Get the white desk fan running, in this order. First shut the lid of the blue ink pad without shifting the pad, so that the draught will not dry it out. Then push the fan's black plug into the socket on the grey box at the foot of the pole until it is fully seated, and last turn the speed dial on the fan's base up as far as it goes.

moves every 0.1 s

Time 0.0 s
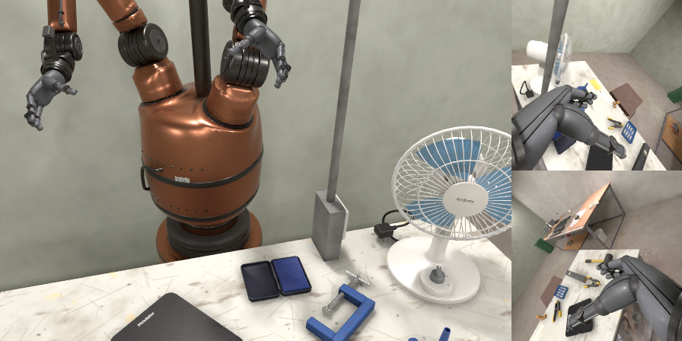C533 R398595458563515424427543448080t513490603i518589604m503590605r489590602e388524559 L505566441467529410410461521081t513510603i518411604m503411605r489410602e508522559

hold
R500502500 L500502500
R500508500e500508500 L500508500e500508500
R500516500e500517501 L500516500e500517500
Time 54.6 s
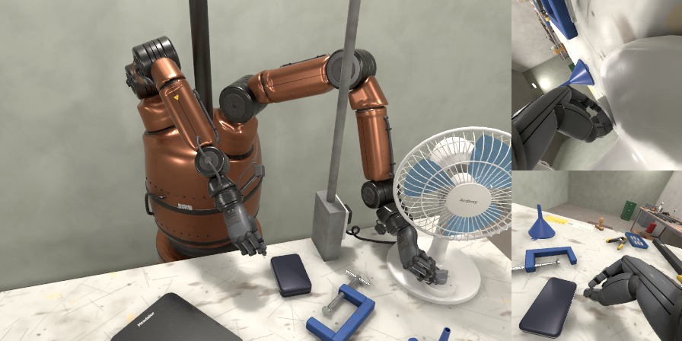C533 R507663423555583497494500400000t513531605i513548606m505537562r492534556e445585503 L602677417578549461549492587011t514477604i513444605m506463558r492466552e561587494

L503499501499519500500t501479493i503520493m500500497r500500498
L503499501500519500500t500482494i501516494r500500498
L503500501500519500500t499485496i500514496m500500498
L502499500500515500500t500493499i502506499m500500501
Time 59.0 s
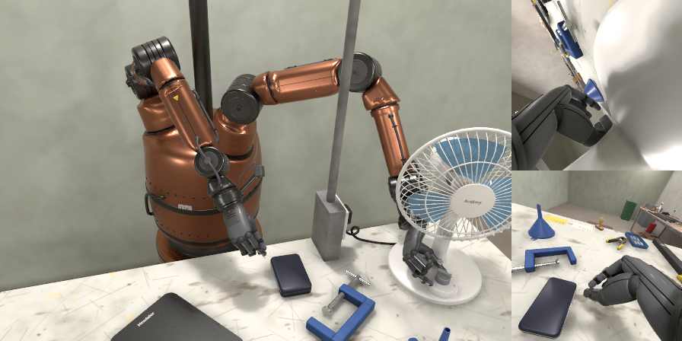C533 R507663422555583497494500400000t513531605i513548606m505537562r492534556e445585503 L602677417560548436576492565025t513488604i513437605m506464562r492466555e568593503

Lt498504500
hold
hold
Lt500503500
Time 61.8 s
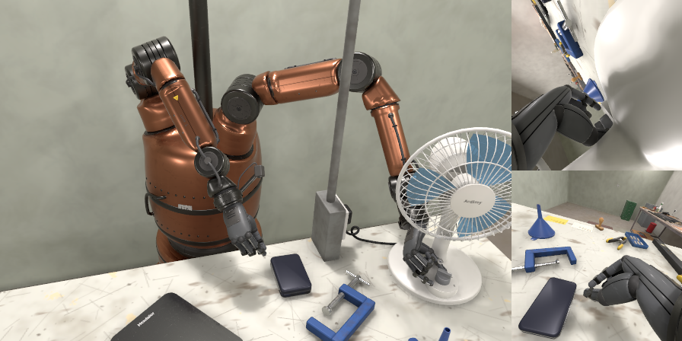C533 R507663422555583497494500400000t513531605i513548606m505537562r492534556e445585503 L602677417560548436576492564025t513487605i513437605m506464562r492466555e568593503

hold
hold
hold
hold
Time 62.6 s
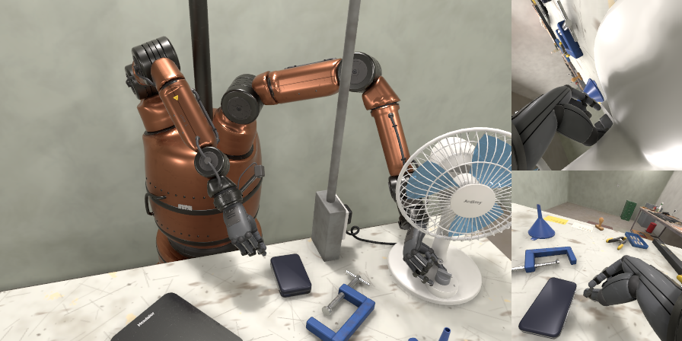C533 R507663422555583497494500400000t513531605i513548606m505537562r492534556e445585503 L602677417560548436576492564025t513487605i513437605m506464562r492466555e568593503

hold
hold
hold
hold
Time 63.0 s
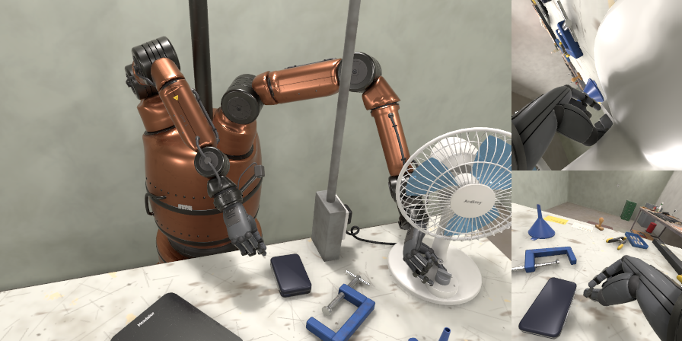C533 R507663422555583497494500400000t513531605i513548606m505537562r492534556e445585503 L602677417560548436576492564025t513487605i513437605m506464562r492466555e568593503

hold
hold
hold
hold
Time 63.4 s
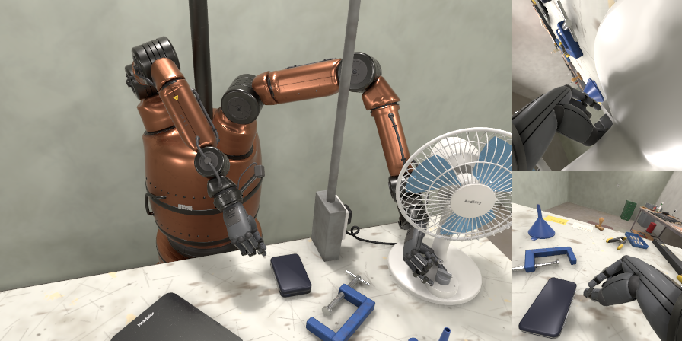C533 R507663422555583496494500400000t513531605i513548606m505537562r492534556e445585503 L602677417560548436576492564025t513487605i513437605m506464562r492466555e568593503

hold
Lt500504499
hold
hold
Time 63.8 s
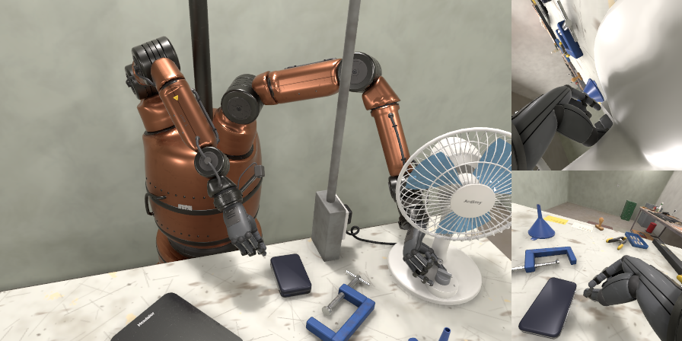C533 R507663422555583497494500400000t513531605i513548606m505537562r492534556e445585503 L602677417560548436576492564024t513487604i513437605m506464562r492466555e568593503

hold
hold
hold
Lt499504500
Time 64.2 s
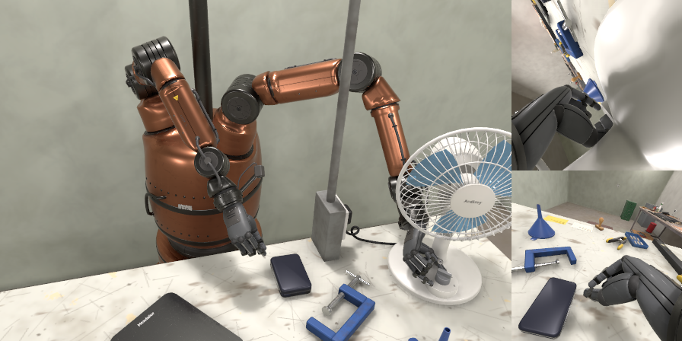C533 R507663422555583497494500400000t513531605i513548606m505537562r492534556e445585503 L602677417560548436576492565025t513487604i513437605m506464562r492466555e568593503

hold
hold
hold
Lt500503500
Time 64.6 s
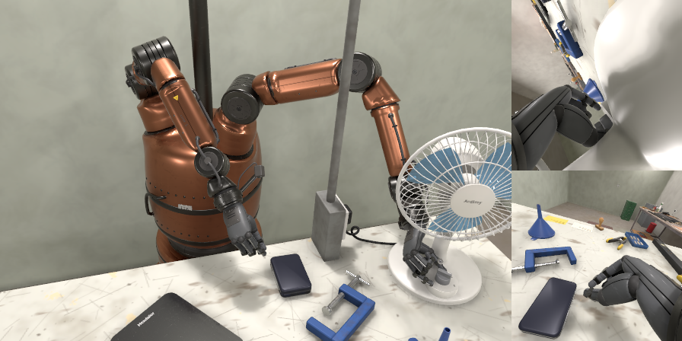C533 R507663422555583497494500400000t513531605i513548606m505537562r492534556e445585503 L602677417560548436576492565025t512487604i513437605m506464562r492466555e568593503

hold
hold
hold
hold
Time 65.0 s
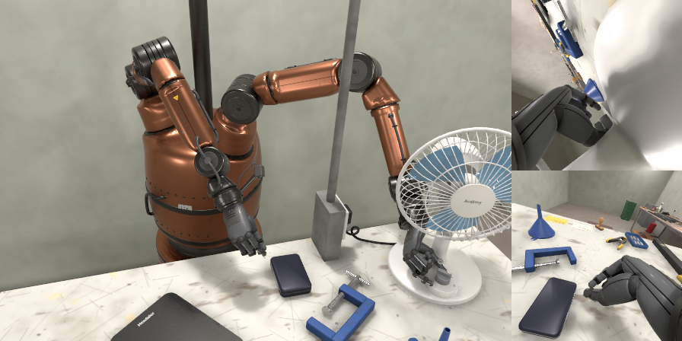C533 R507663422555583497494500400000t513531605i513548606m505537562r492534556e445585503 L602677417560548436576492565024t512487604i513437605m506464562r492466555e568593503

hold
hold
hold
hold
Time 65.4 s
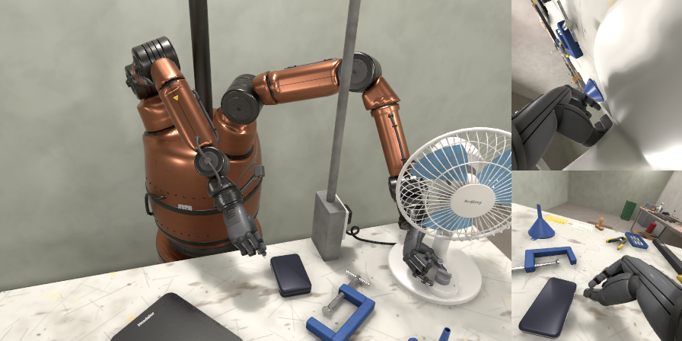C533 R507663422555583497494500400000t513531605i513548606m505537562r492534556e445585503 L602677417560548436576492565024t512487604i513437605m506464562r492466555e568593503

Lt500504501
hold
hold
hold
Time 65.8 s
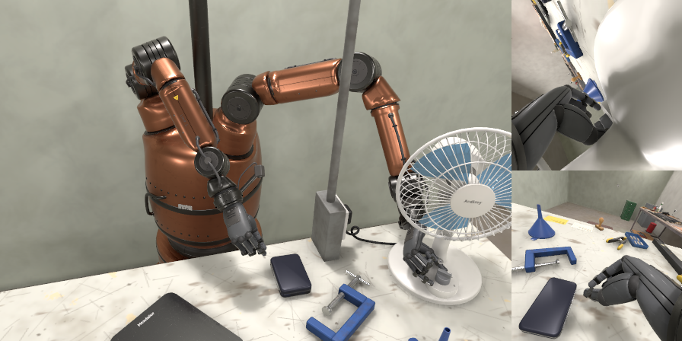C533 R507663422555583496494500400000t513531605i513548606m505537562r492534556e445585503 L602677417560548436576492564025t512488605i513437605m506464562r492466555e568593503

hold
Lt501502499
hold
hold
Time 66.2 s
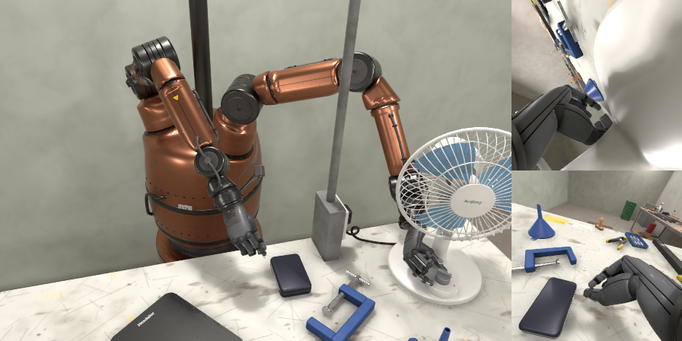C533 R507663422555583496494500400000t513531605i513548606m505537562r492534556e445585503 L602677417560548436576492564024t512487605i513437605m506464562r492466555e568593503

hold
hold
hold
hold
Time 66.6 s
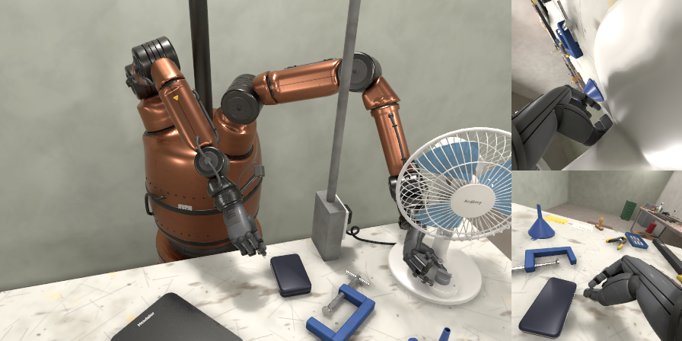C533 R507663422555583496494500400000t513531605i513548606m505537562r492534556e445585503 L602677417560548436576492564024t513487605i513437605m506464562r492466555e568593503

Lt501504499
hold
Lt501504500
hold
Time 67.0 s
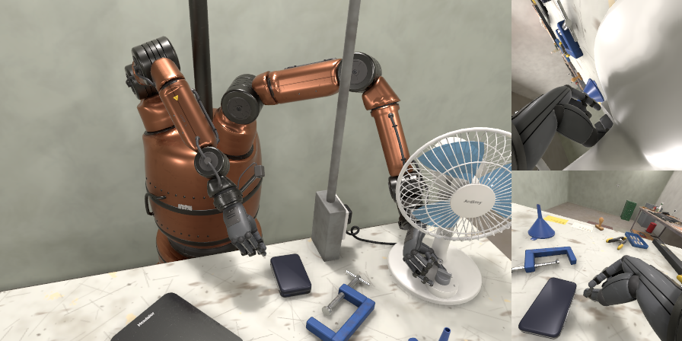C533 R507663422555583497494500400000t513531605i513548606m505537562r492534556e445585503 L602677417560548436576492565025t513487604i513437605m506464562r492466555e568593503

Lt500504500
hold
hold
hold
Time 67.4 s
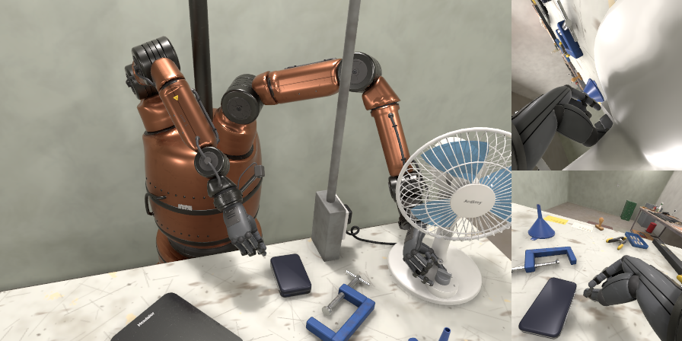C533 R507663422555583497494500400000t513531605i513548606m505537562r492534556e445585503 L602677417560548436576492564025t513487604i513437605m506464562r492466555e568593503

Rt500489500i499511500 L495498505
Rt500477500i499523500 L487496508
L482494513t500503500
L481492518t500508500i499492500
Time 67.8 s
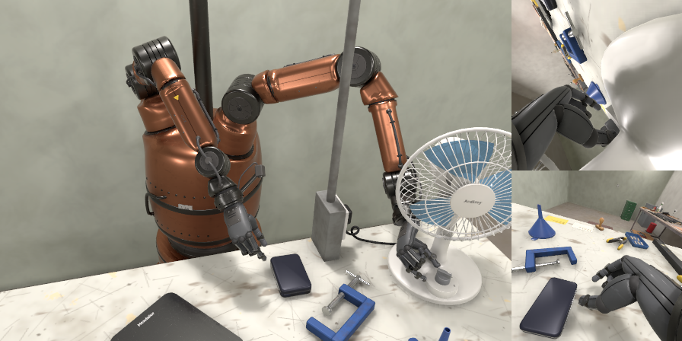C533 R507663423555583497494499400024t513514605i512566606m505537563r492534556e445585503 L598676420560549436576492565028t513491604i513437605m506464562r492466555e567589505

Rt500494499 L484489526t500510500i500486500
L488487532t500507500i500487500
R500499501 L492485537
L496483539e486474510
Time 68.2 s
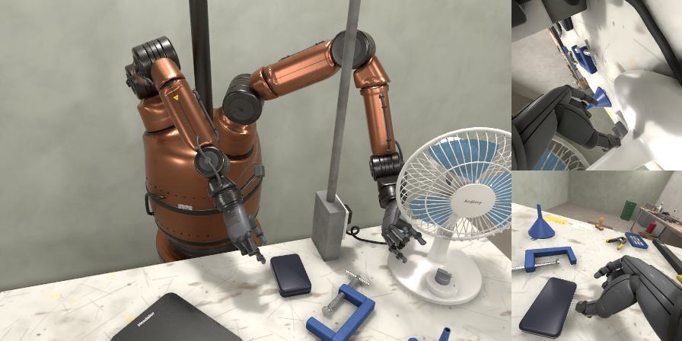C533 R507663423555583496494500400032t513508604i512570606m505537563r492534556e445585503 L592671433560548436576492565043t513499604i513423605m506464562r492466555e564579510

L498482540e483474504
L498481540e482476502
R500500500 L498481540e482478502
L498483538500501500500e484482501
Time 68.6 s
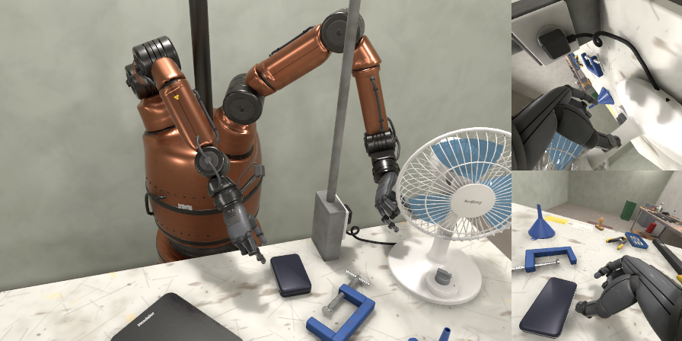C533 R507663423555583496494500400033t513508604i512571606m505537563r492534556e445585503 L591663451560549436576492565043t513499604i513422605m506464562r492466555e556568512

L498489523e490490500
L500496508
hold
hold
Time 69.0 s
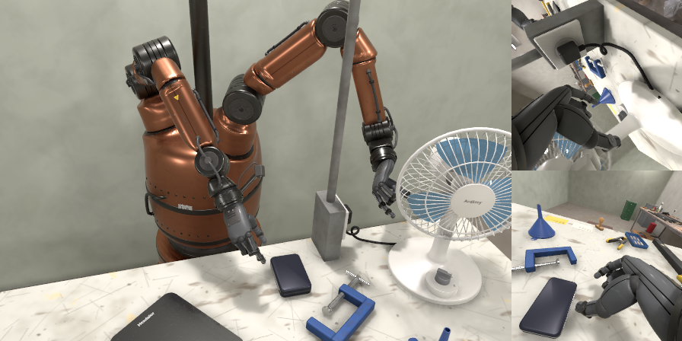C533 R507663423555583496494500400033t513508604i512571606m505537563r492534556e445585503 L591660456559549435576492564043t513499604i513422605m506464562r492466555e553566512

hold
hold
hold
hold
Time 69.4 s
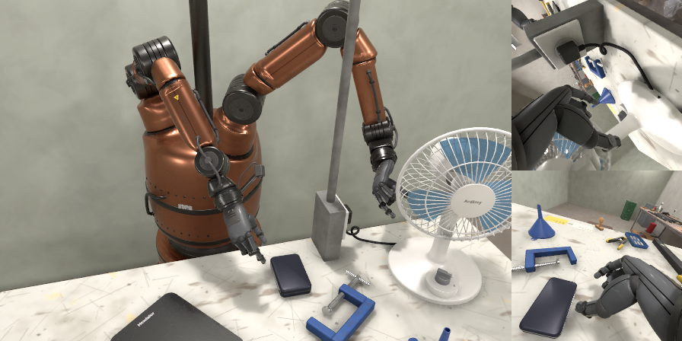C533 R507663423555583496494500400033t513508604i512571606m505537563r492534556e445585503 L591660456559549436576492564043t513499604i513422605m506464562r492466555e553566512

hold
hold
hold
hold
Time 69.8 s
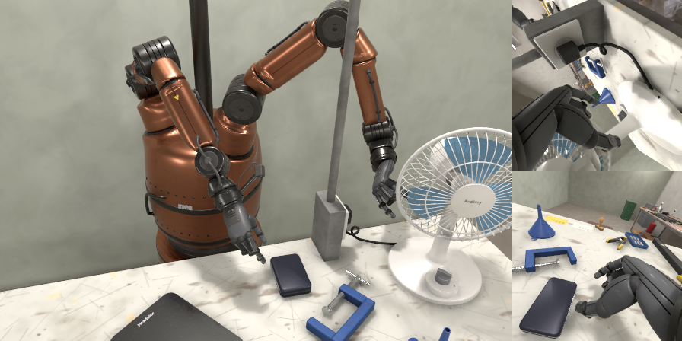C533 R507663423555583496494500400033t513508604i512571606m505537563r492534556e445585503 L591660456559549436576492564043t513499604i513422605m506464562r492466555e553566512

hold
hold
hold
hold
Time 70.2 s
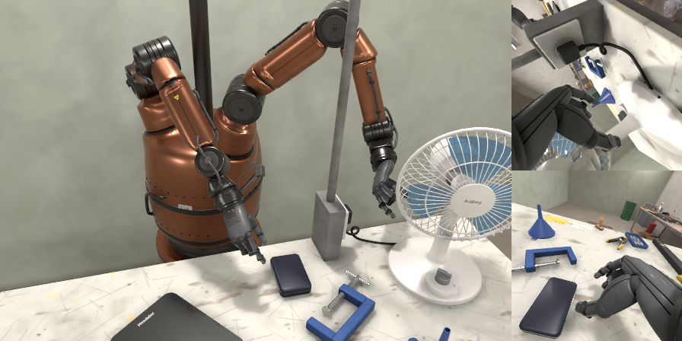C533 R507663423555583496494500400033t513508604i512571606m505537563r492534556e445585503 L591660456559549436576492564043t513499604i513422605m506464562r492466555e553566512

hold
hold
hold
hold
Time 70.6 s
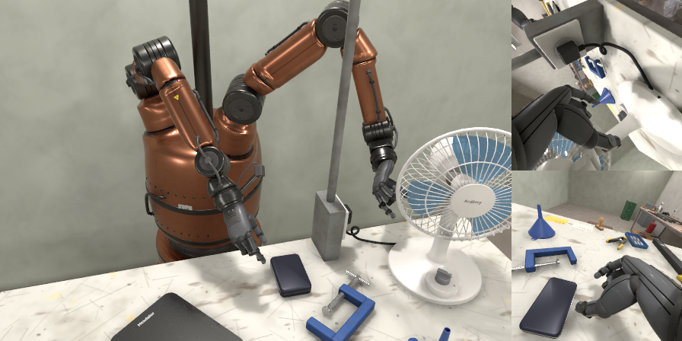C533 R507663423555583496494500400033t513508604i512571606m505537563r492534556e445585503 L591660456559549436576492564043t513499604i513422605m506464562r492466555e553566512

hold
hold
hold
hold
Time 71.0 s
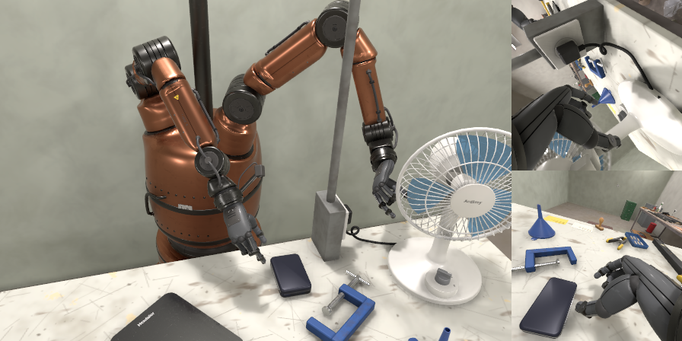C533 R507663423555583496494500400033t513508604i512571606m505537563r492534556e445585503 L591660456559549436576492564043t513499604i513422605m506464562r492466555e553566512

hold
hold
hold
hold
